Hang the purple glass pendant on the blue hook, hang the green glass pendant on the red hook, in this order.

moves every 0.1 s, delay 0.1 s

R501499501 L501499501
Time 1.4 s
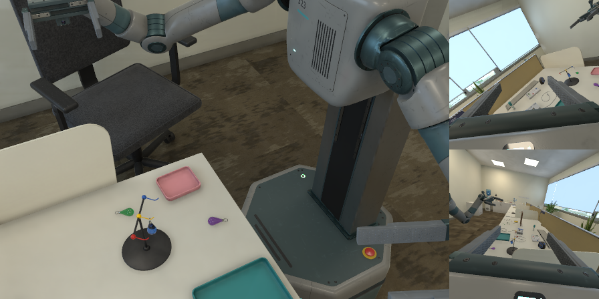C545 R413624461534507406406499465128e447674555 L544624320400507501504540591128e639688361

hold
R501500501e501499500 Le499499502
Re503497500 Le499498505
Re505495501 L500500501e498496508
Re506493501 Le498495510
Re507491501 Le498493512
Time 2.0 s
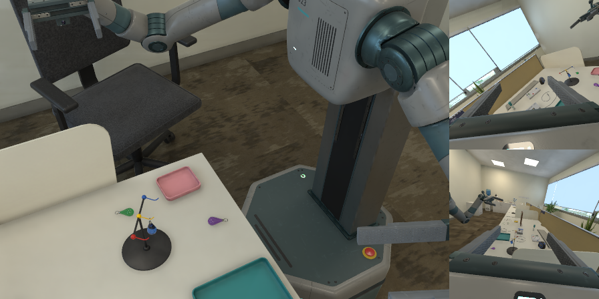C545 R413624461534507406406499465128e448674555 L544624320400507501504540591128e639687362

Re508490501 Le498492514
Re509488501 Le497490515
Re509487502 Le497489516
Re509487501 Le497488516
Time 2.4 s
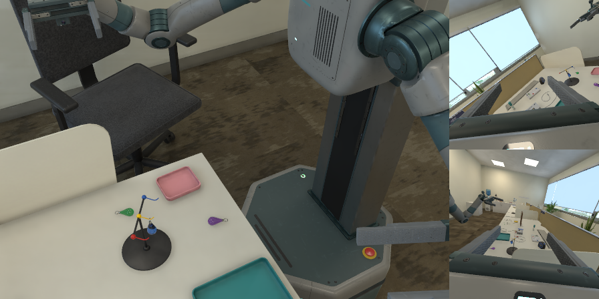C545 R413624461534507406406499465128e450670556 L543624320400507501504540591128e638685367

Re509487501 Le497488515
Re508487501 Le497488515
Re507487501 Le497489513
Re506488501 L501498501e497490511
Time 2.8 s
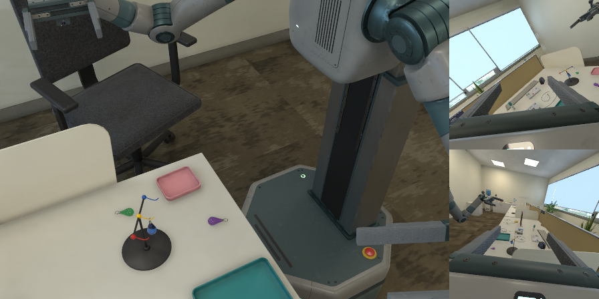C545 R413624461534507406406499465128e454666557 L543625320400507501504540591128e637681372

Re505490500 Le498491509
R501499501
Re502495499 Le499495504
hold
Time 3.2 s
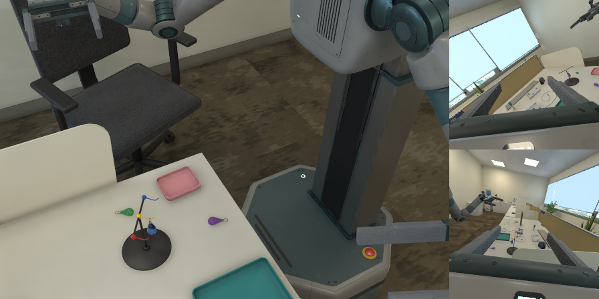C545 R413625461535507406406499465128e456663557 L544624320400507501504540591128e637678376

R500498501
hold
hold
hold
L497502507
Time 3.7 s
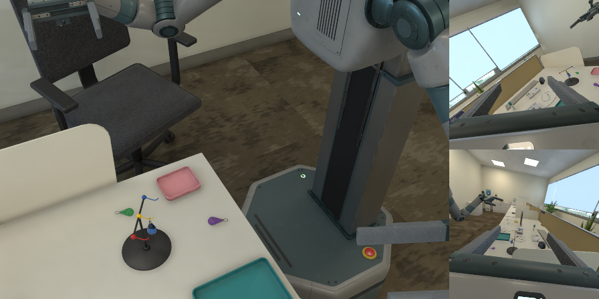C545 R413624461535507406406499465128e456662557 L543624320400507501504540591128e636677376

L493507514499500500500
L485515523498500499500
L478523530495500498491
L468534535490501496500
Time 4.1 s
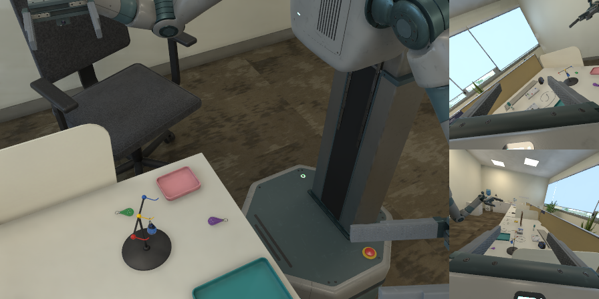C545 R413624461534507406406499465128e456662557 L541627324400507501504541591128e636679379

L462543538484501494490
L456550538477502490500e483520527
L454554536471503487489e484517522
L453557533465506484500e485512513
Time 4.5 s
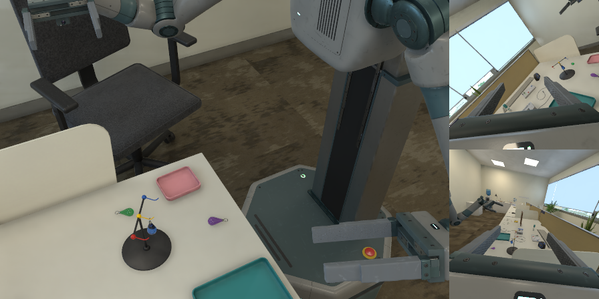C545 R413624461534507406406499465128e456662557 L529641336401514500507555583109e632686390

L453559531461508482488e487508507
L454559530459511480500e487504499
L456558529459513479489
L459555529460515479500
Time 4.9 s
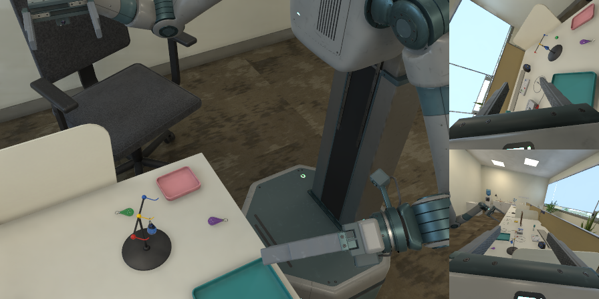C545 R413624461534507406406499465128e456662557 L512661347405532497526582551086e627690394

L463552529460517479488
L467547530461519478500
L471543531462521478489
L476538533464524478500
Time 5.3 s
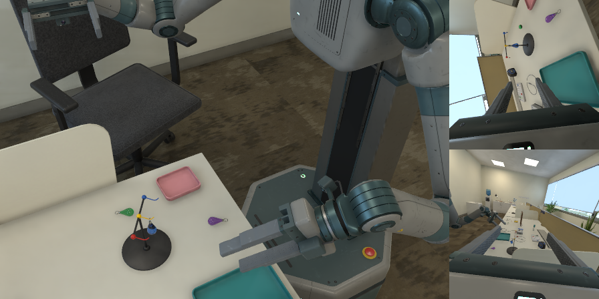C545 R413624461534507406406499465128e456662557 L500677356413549495548587508063e623690389

L481534535466526478493
L486528537468528477500
L490524538469529477500
L495519540471531477500
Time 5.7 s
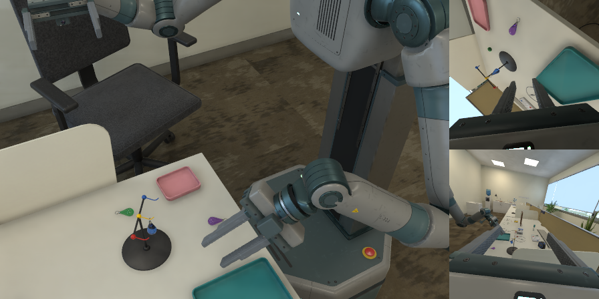C545 R413624461534507406406499465128e456662557 L491692369428569492563561452045e614687378

L499515541473532477500
L503510544476533477500
L506507546479532478500
L508504547484526482500
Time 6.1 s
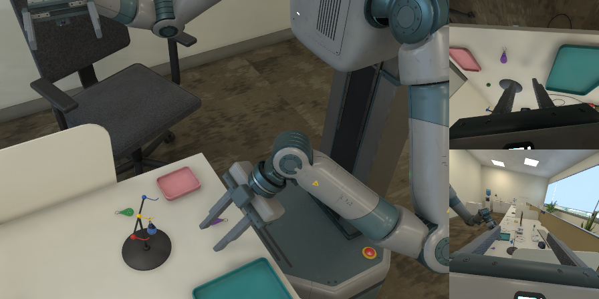C545 R413624461534507406406499465128e456662557 L490698383445583489549522416045e598683367

L509503545489519487500
L507504536495511493500
L504505525
L502505513
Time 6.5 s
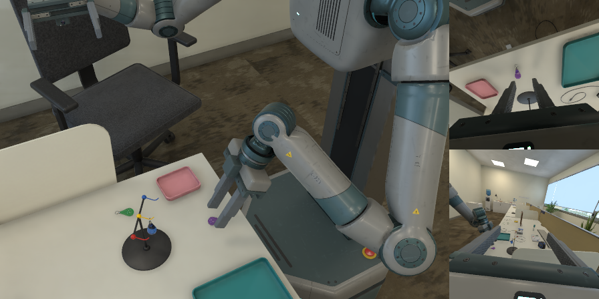C545 R413624462535507406406499465128e456662557 L492699397456589487529501404045e583683367

hold
hold
hold
hold
hold
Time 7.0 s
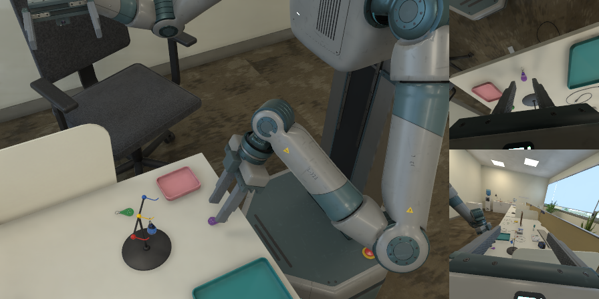C545 R413624462534507406406499465128e456662557 L493701402457590488526500403045e582684369

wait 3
L498505499500500500495
L495512498500500500490
L493518497
L492520497
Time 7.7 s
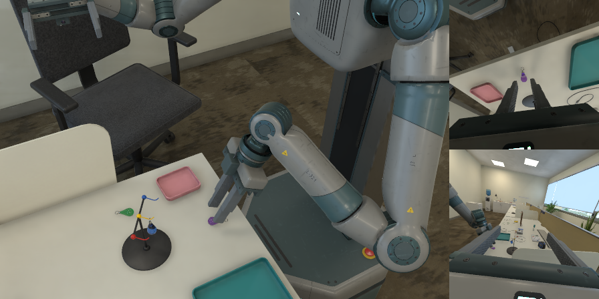C545 R413624462534507406406499465128e456662557 L492703401458590488526500403035e583684370

L493517498
L495513499500500500500
hold
hold
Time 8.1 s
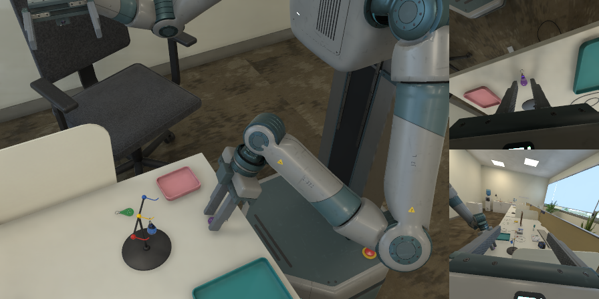C545 R413624462534507406406499465128e456662557 L489709401458590488526500404035e584685371

hold
L501499499500500500495
hold
hold
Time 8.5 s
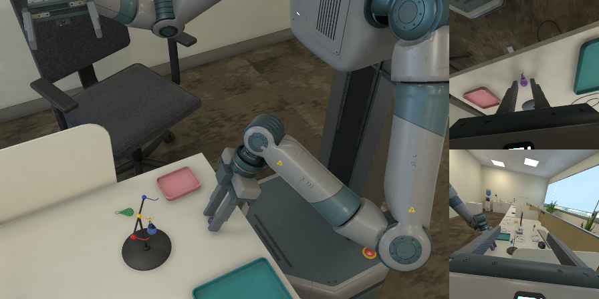C545 R413624462534507406406499465128e456662557 L489709400458590488526500404030e584685371

L500500500
L500500500500500500495
hold
hold
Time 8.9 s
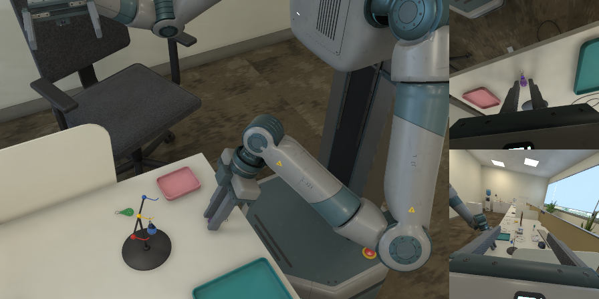C545 R413624462534507406406499465128e456662557 L489710400458590488526500404025e584685371

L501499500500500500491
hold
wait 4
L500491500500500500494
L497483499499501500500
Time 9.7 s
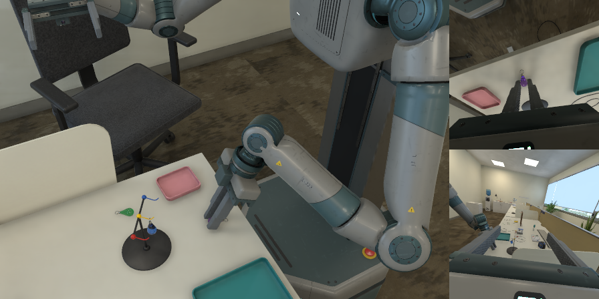C545 R413624462534507406406499465128e456662557 L489710400458590488526500404019e584685371

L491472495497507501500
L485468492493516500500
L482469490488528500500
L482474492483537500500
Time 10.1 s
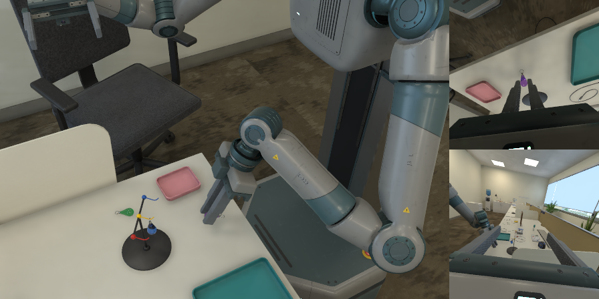C545 R413624462534507406406499465128e456662557 L486702399457589488519497402020e579682367

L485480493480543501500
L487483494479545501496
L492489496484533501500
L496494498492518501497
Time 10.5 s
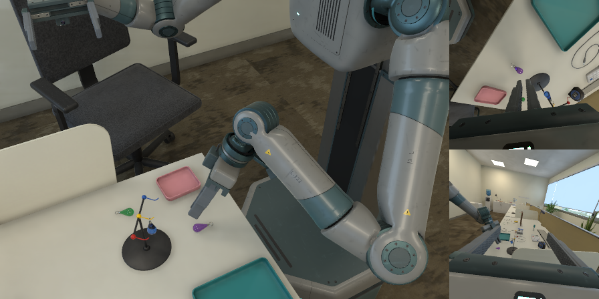C545 R413624462534507406406499465128e456662557 L480695396451587490473475407008e573671355

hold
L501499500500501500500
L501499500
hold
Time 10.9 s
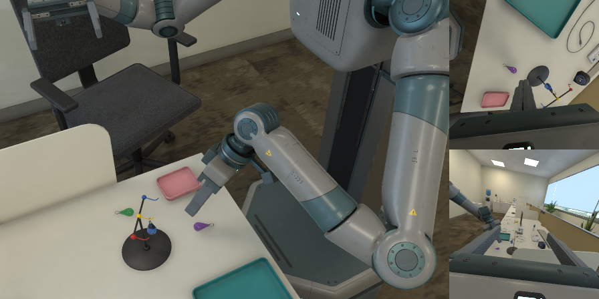C545 R413624462534507406406499465128e456662557 L479693396449586492459468414000e574667351

hold
L501500500500499500508
L504502501502497500500
L506505503504492500522
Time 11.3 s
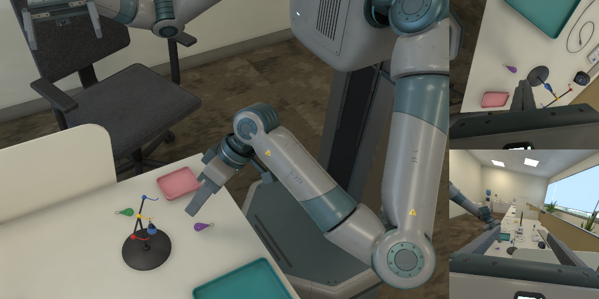C545 R413624462534507406406499465128e456662557 L479693396450586492459468414000e573667351

L508507504508483500500
L508509504512473501518
L509510503515465501500
L510510503517461501504
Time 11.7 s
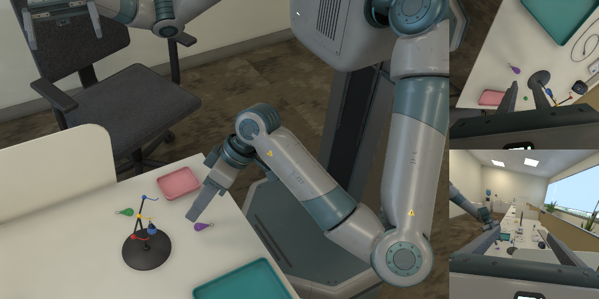C545 R413624462534507406406499465128e456662557 L481696397451587491474476406040e575672355

L510508503516461501500
L510507503514464501500
L508507502510473501500
L506506501506483501500
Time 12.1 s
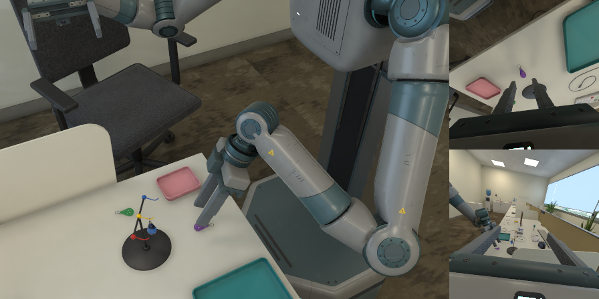C545 R413624462534507406406499465128e456662557 L484699398456589487519495402044e575681367

L503504500503492501500
L502502500
L501500500500499500500
hold
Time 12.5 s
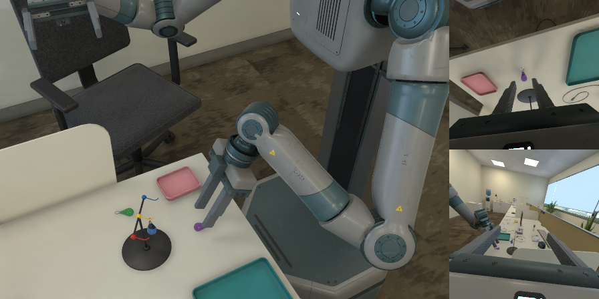C545 R413624462534507406406499465128e456662557 L485701398457589485534500406044e577685371

hold
L498506499500500500496
L494512497500500500491
L492519496
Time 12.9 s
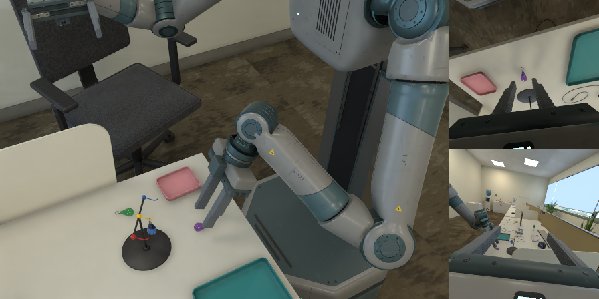C545 R413624462534507406406499465128e456662557 L485701398457589485534500406040e576685372

L491520496
L493517497
L495512498
L498506499
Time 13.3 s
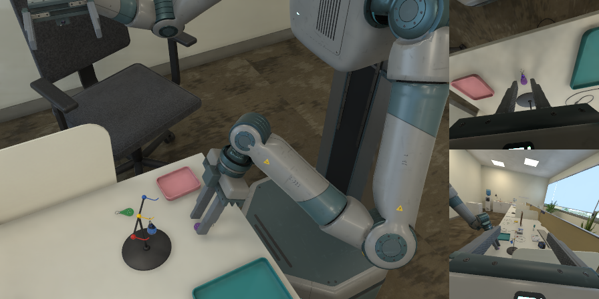C545 R413624462534507406406499465128e456662557 L482707397458589485534500406035e578686372

L499502499
hold
L501499500500500501495
L501499500
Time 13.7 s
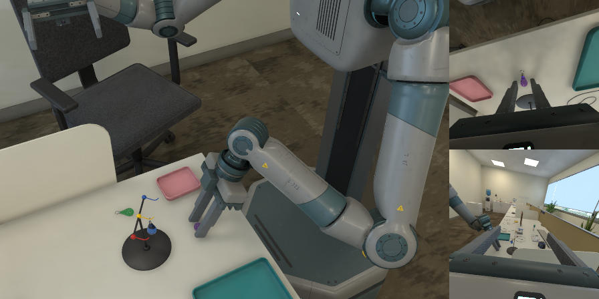C545 R413624462534507406406499465128e456662557 L481709396458589485534500406035e578686373

L501500500
hold
hold
hold
L501499500500500500495
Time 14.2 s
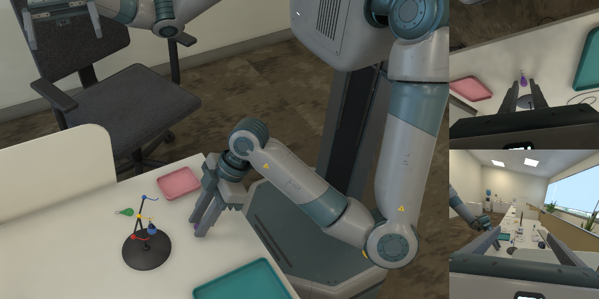C545 R413624462534507406406499465128e456662557 L481710396457589485534500406030e579686373

hold
hold
hold
L500499500500500500491
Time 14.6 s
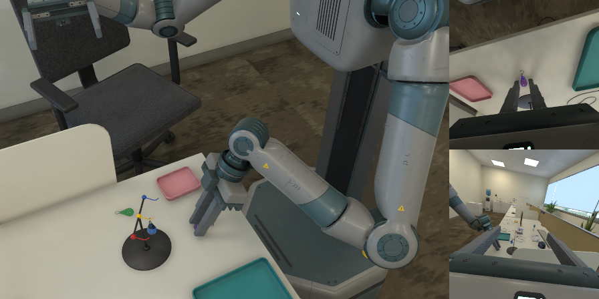C545 R413624462534507406406499465128e456662557 L481710396457589485534500406025e579686373

hold
hold
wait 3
L501492500500500500494
L501484500499501500500
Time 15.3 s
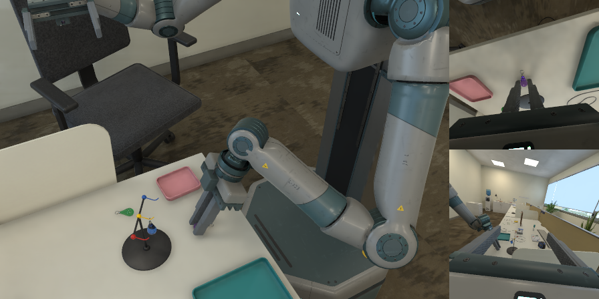C545 R413624462534507406406499465128e456662557 L481710396457589485534500406019e578686373

L499474498497506500500
L497468498494514499500
L496469497489526498500
L495474497485535498500
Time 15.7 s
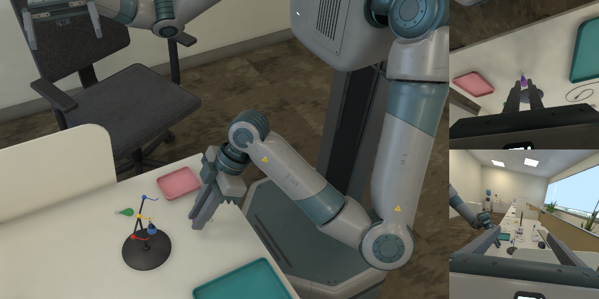C545 R413624462534507406406499465128e456662557 L480704396457589484531498405019e575684370

L496481497482541498500
L496484497480543499500
L496486498479543499500
L495487498479542500500
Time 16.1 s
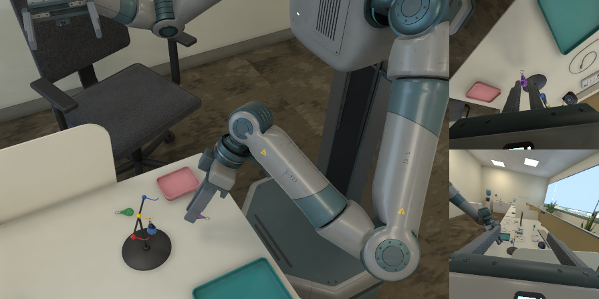C545 R413624462534507406406499465128e456662557 L478696395453587487491480402019e572673358

L495488498479542500500
L495488498478542500500
L496489498477542500500
L496489498476541501500
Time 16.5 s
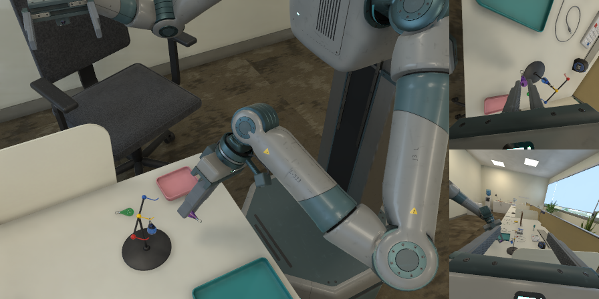C545 R413624462534507406406499465128e456662557 L476691394446584491442455432019e572662347

L496490498476541502500
L495490499475540502500
L495491499474540502500
L496492499474539503500
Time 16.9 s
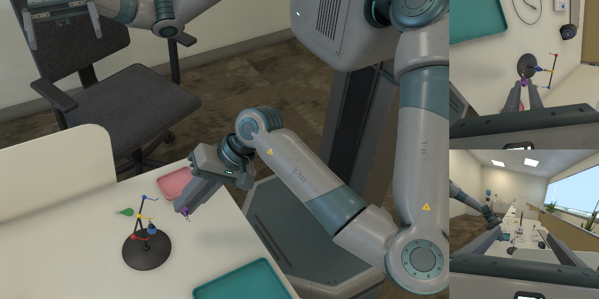C545 R413624462534507406406499465128e456662557 L474688394441581495421441482019e573652339

L496492499473539503500
L497493499473539504500
L497493500472539504500
L498495500472538504500
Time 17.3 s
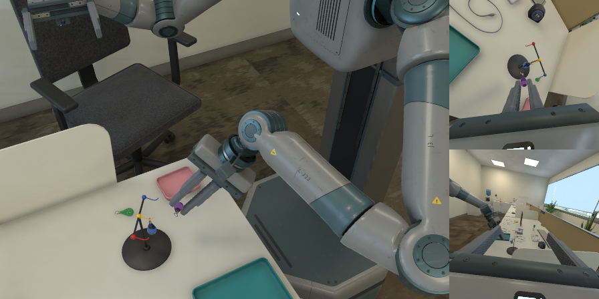C545 R413624461534507406406499465128e456662557 L473685393436577498428442538019e574643334

L498495500471537505500
L498496501470537505500
L498497501470536506500
L499498502469535506500
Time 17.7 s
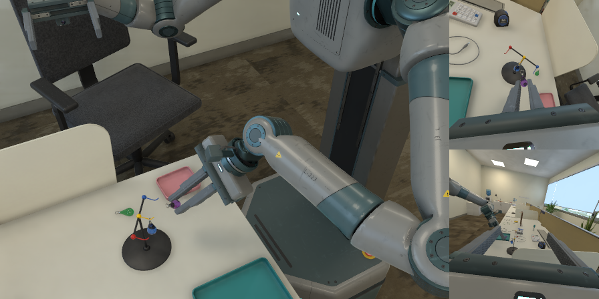C545 R413624461534507406406499465128e456662557 L472684393432573502459459581019e576635330

L500499503471533506500
L500500504474529506500
L501503505481521504500
L501506506489512503500
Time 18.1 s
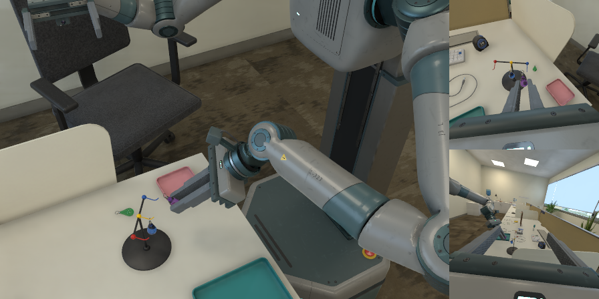C545 R413624461534507406406499465128e456662557 L471684394428569505498490599019e577630328

L501506505495505501500
hold
hold
hold
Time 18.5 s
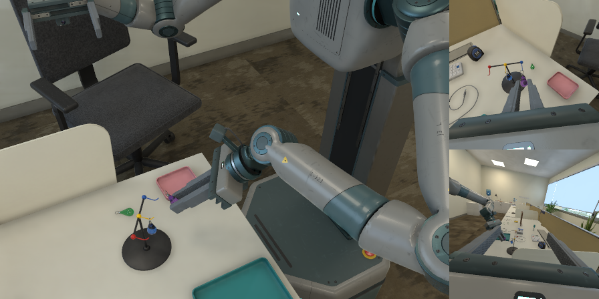C545 R413624461534507406406499465128e456662557 L471686395426567506508500600019e577631328

L497504500500501500500
L492508500501501501500
L488511501501501505500
L488510501502500509500
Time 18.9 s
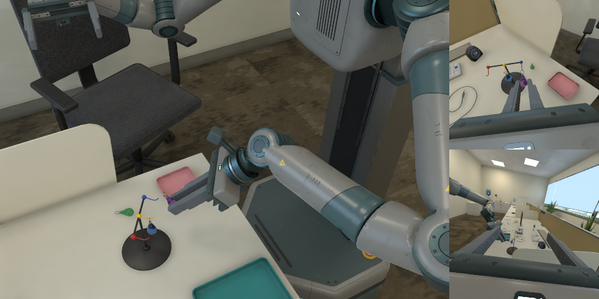C545 R413624461534507406406499465128e456662557 L470687395426567507509500600019e576631329

L490507501501500512500
L492506501501500513500
L493504501501500512500
L493505501501500512500
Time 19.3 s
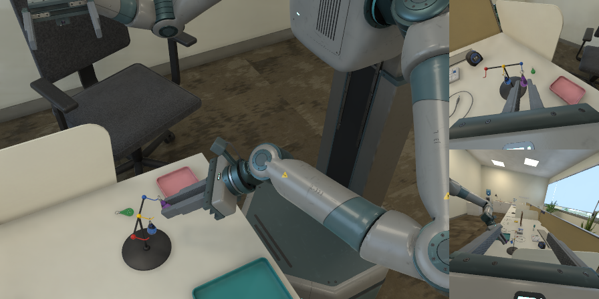C545 R413624461534507406406499465128e456662557 L466690396419559508510499600019e579637331

L493504501501500511500
L493504501501500511500
L494504501501500509500
L495504501500500508500
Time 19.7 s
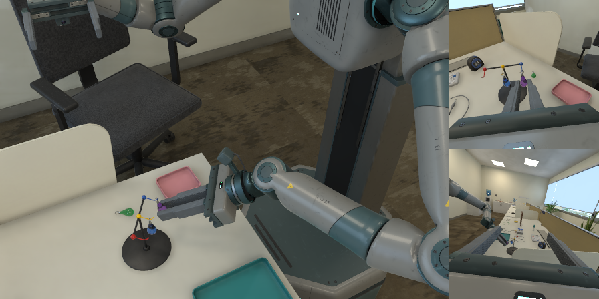C545 R413624461534507406406499465128e456662557 L463692396412546509510499599019e584644334

L496502501
hold
L500499500
hold
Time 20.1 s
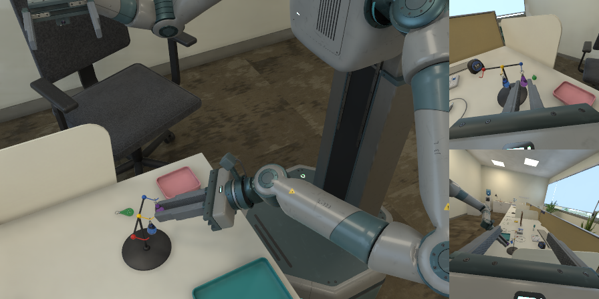C545 R413624461534507406406499465128e456662557 L461694396409541509510499599019e586648336

hold
L501499500500500500516
hold
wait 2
L504498500
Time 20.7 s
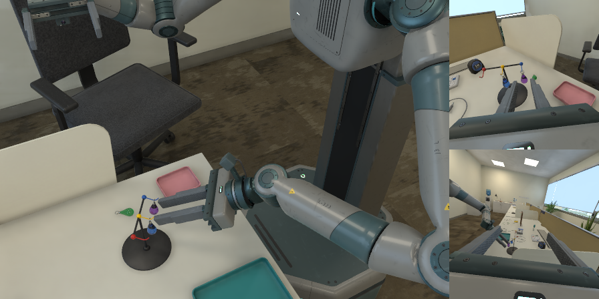C545 R413624461534507406406499465128e456662557 L461693396409541509510499599035e586648336

L509495500
L516490499
L523486499
L525484499
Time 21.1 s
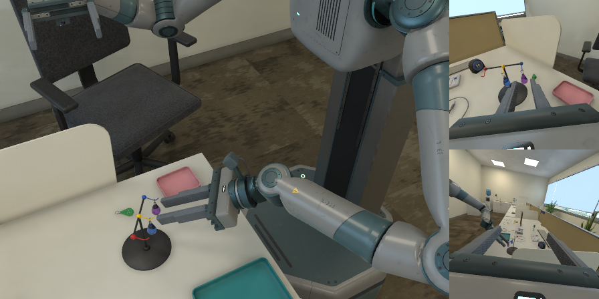C545 R413624461534507406406499465128e456662557 L463693396410542509510499599035e588647335

L522487499
L515491499
hold
hold
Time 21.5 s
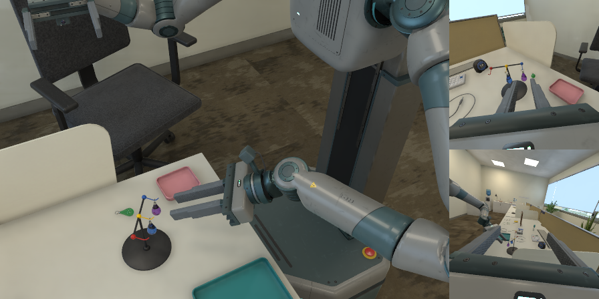C545 R413624462534507406406499465128e456662557 L471688395409541509510499599035e594643333

hold
L500501506
L500503513500500498500
L498505525499500494500
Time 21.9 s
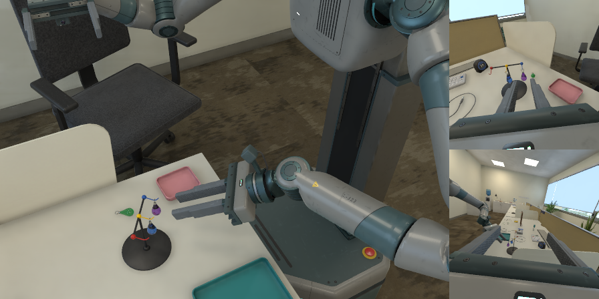C545 R413624461534507406406499465128e456662557 L471688396409542509510499599035e594643333

L495505533498500488504
L490503537497501480500
L486499537496502473503
L481496532495502467500
